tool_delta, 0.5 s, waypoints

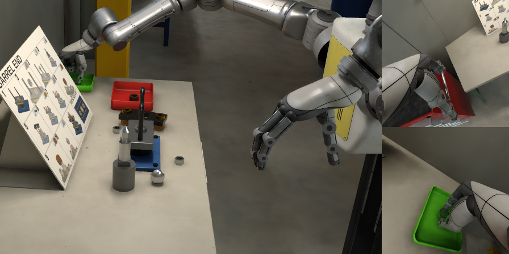R -338 730 1763, 0 100 1, -99 0 12, 12, tips 15 29 134, 16 69 135, 7 47 75, -11 44 67. L 203 431 797, 0 100 0, 99 0 13, 104, tips 9 10 133, 25 -112 135, 7 -113 135, -11 -113 131. Base. Camera 750, 4 44 90, 100 -8 0

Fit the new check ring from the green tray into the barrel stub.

R507494481500500498488t501515496i502487496m500500494r500501494 L500500500500500500500 B500500500
